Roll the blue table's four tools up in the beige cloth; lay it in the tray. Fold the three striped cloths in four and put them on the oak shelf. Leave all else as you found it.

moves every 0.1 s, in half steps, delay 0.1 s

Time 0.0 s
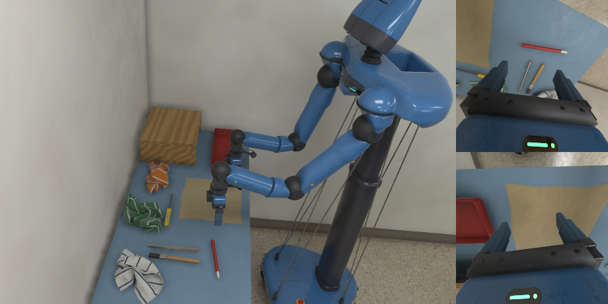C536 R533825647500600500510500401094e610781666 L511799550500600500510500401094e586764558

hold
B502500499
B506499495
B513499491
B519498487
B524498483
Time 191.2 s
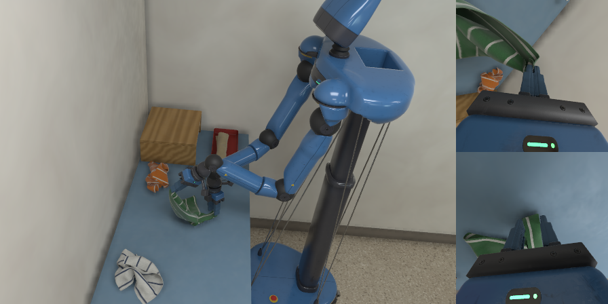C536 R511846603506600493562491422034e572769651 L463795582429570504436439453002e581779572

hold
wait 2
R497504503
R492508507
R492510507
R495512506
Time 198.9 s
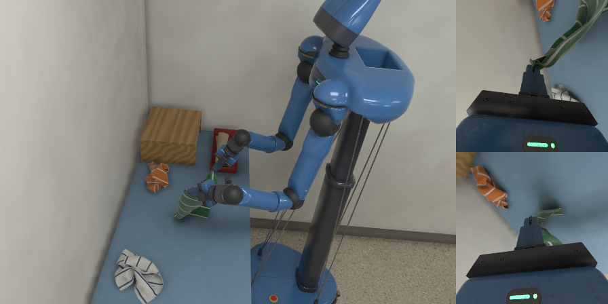C536 R508798624453588510579547461003e593779663 L483778561433547557533588466002e588780562

R495464512505492511500 L516486491530492481500
R495464512505492509500 L515486494530492481500
R495464512505492509500 L517486493528492481500
R495466510505492511500 L517486493528492481500
R497468509505492511500 L514486492530492481500
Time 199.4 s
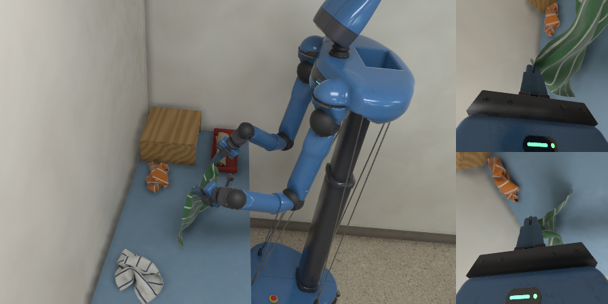C536 R506788627444582510577556469003e593779664 L487774559436543564551586493002e588780560

R497468509505492511500 L514486492530492481500
R497470509505492509500 L514488492527494478500
R498470509505492509500 L513490494526496476500
R497470509505494509500 L513488494524496474500
R496472507505494509500 L515488494523496472500
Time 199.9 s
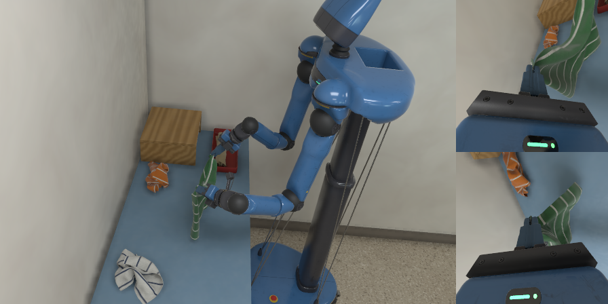C536 R506779629436576509573564478003e595780665 L491771557441537571567571519002e587779558

R496472507505492509500 L513488496525498472500
R498472507505492509500 L513488494525498472500
R498474507505494509500 L513488494524496474500
R498474507505494509500 L513490494524496474500
R498474507505492509500 L513488494525496472500
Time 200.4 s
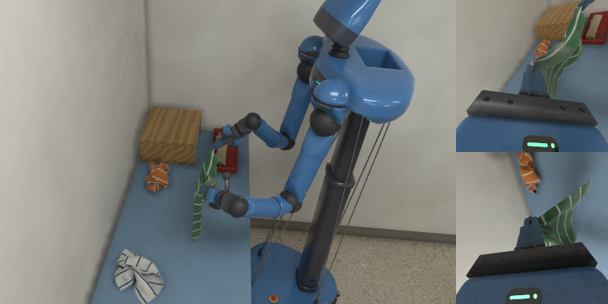C536 R505772631429570508569571486003e595780666 L495767555448535578582545535002e584778554

R498476507505492509500 L513488494525496472500
R497476505505494509500 L512488497524496474500
R497476505505494509500 L512488497524498474500
R497476505505492509500 L512488497525498472500
R497480505504494507500 L509490495524496474500
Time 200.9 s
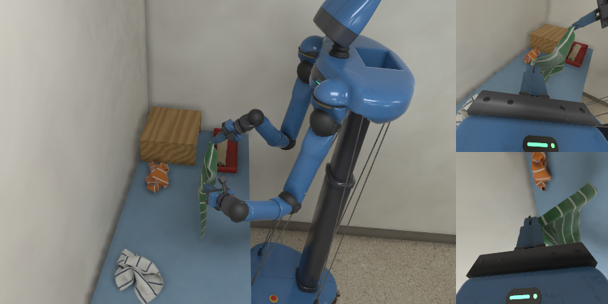C536 R504765633423564506564577494003e596780666 L498764554454528584589513545002e583778552

R499488502501496504500 L505492496514498485500
L502496499
L501500502499500498500
hold
hold
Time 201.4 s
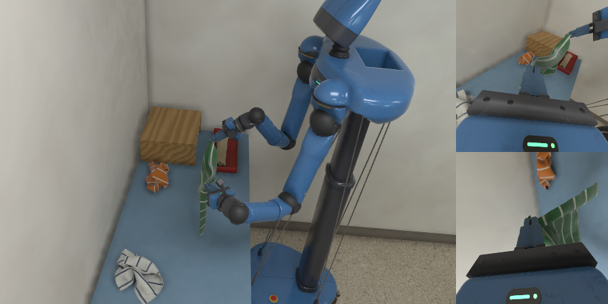C536 R503763633422562504562579496003e597780667 L499763554455526586589500546002e583777551

hold
hold
hold
hold
hold
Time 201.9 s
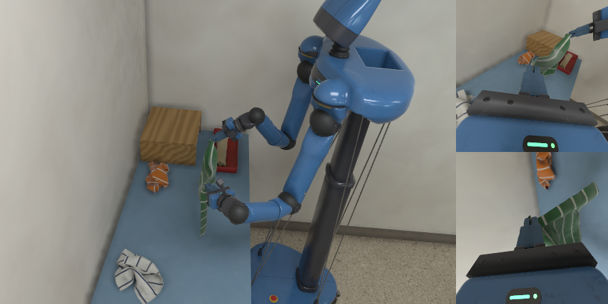C536 R503763633422562504562578496003e597780667 L499763554455526586589500546002e583777551

hold
hold
hold
hold
hold
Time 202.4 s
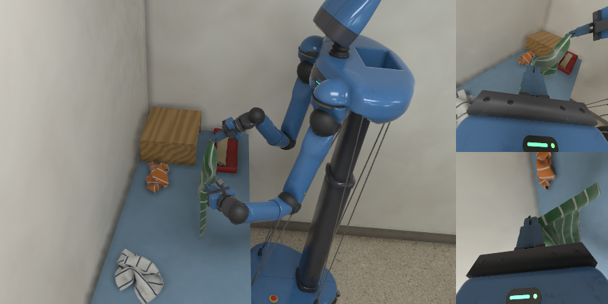C536 R503763633422562504562578496003e597780667 L499763554455526586589500546002e583777551

hold
hold
hold
hold
hold
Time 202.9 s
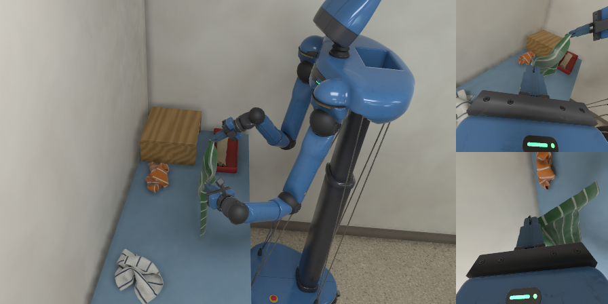C536 R503763633422562504562578496003e597780667 L499763554455526586589500546002e583777551

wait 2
R504512501501500496500 L505504496501502502500
R509524502500500492500 L509508495502504501500
R511528503499500490500 L510510497502504499500
R509528503499500490500 L510510497502506499500
R509530502499500490500 L509510495502506501500
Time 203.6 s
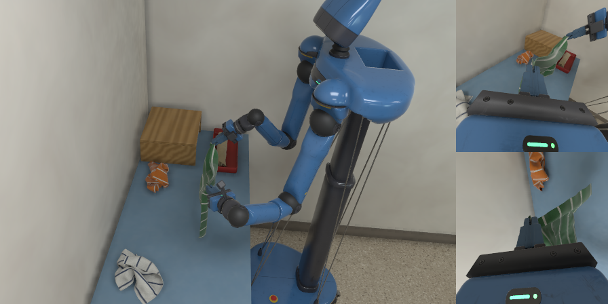C536 R505768634426567504567575496003e598780668 L501765553457525587590500544002e583777551

R509530502499500488500 L507510496502504501500
R509528502500500487500 L509512495502504499500
R511528501501500489500 L509512495502506499500
R511528501499500490500 L510510497501506502500
R509526502499500490500 L510508497501504502500
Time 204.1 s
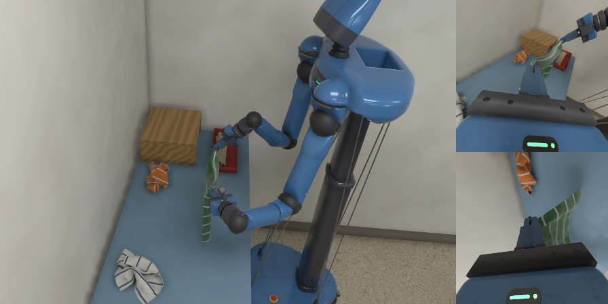C536 R508776634433574504574567496003e599781669 L503768552462522590592500539002e583777550

R507514502 L506506498
R502504501499500498500
hold
hold
hold
